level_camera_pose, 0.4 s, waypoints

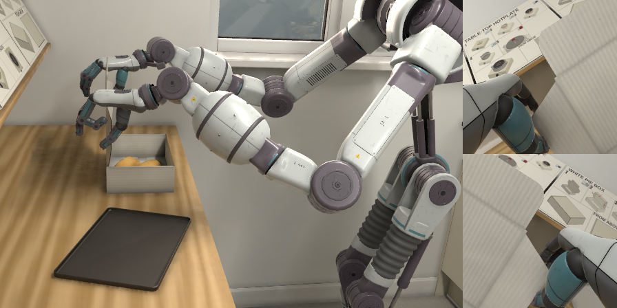R -398 459 1719, -44 88 -17, -83 -48 -29, 44, tips 18 25 153, 30 90 155, 6 90 154. L -319 457 1323, -46 89 0, 88 46 7, 28, tips 19 -24 153, 22 -90 155, 9 -54 93. Base. Camera 1507, 2 34 94, 100 -6 0
R401615680456588483417452471044t500500500i500500500m500500500 L420614581454589500588546507028t500500500i500500500m500500500 B500500500

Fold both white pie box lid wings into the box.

R401615679456588483417453472044t508501501 L420614581454589499588546507026t507499500
